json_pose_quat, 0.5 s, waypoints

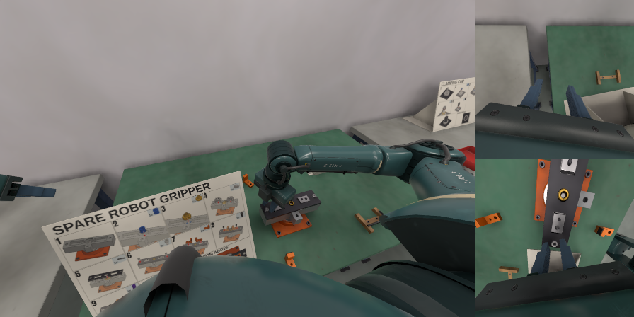R 338 -200 970, 0 0 -100, -93 -38 0, 21. L 467 376 1104, 47 -15 -87, -30 -95 1, 48. Base. Head -17 43. Camera 109 -24 1426, 70 -22 -68, -29 -96 0
{"right": {"position": [0.338, -0.200, 0.970], "rotation": [0.001, 0.830, -0.558, 0.000], "gripper": 0.021}, "left": {"position": [0.467, 0.376, 1.104], "rotation": [0.042, 0.956, -0.144, 0.251], "gripper": 0.048}, "base": [0.000, 0.000, 0.000], "head": [-0.299, 0.749]}

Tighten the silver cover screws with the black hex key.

{"right": {"position": [0.349, -0.236, 0.993], "rotation": [0.015, 0.900, -0.434, 0.037]}}
